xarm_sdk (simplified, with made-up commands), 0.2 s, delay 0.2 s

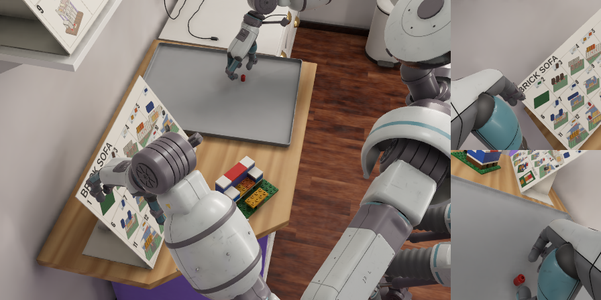R 719 -162 35, -1 0 -100, 24 97 0, 29, tips 24 24 134, 24 93 136, 9 54 93. L 579 605 303, 0 0 -100, -100 0 0, 119, tips 21 14 152, 30 -130 154, 6 -130 154. Base. Camera 107 1064 1183, 32 -58 -75, -87 -49 1
right.set_servo_cartesian([718.9, -162.0, 35.0, 179.9, -0.6, 165.8])
right.set_gripper_position(209)
right.move_thumb(23.6, 23.6, 134.5)
right.move_index(24.3, 92.5, 136.0)
right.move_middle(8.8, 54.1, 93.0)
left.set_servo_cartesian([578.6, 604.8, 302.5, 180.0, 0.0, -90.0])
left.set_gripper_position(850)
left.move_thumb(21.4, 13.5, 151.9)
left.move_index(29.9, -129.6, 153.6)
left.move_middle(5.8, -130.1, 154.5)
base.move(0.0, 0.0, 0.0)

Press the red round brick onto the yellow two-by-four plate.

right.set_servo_cartesian([718.8, -162.2, 29.9, 180.0, -0.6, 165.8])
right.set_gripper_position(157)
right.move_thumb(23.9, 26.6, 133.5)
right.move_index(24.8, 84.5, 135.2)
right.move_middle(8.8, 54.1, 93.2)
left.set_servo_cartesian([578.5, 604.9, 302.5, 180.0, -0.1, -90.0])
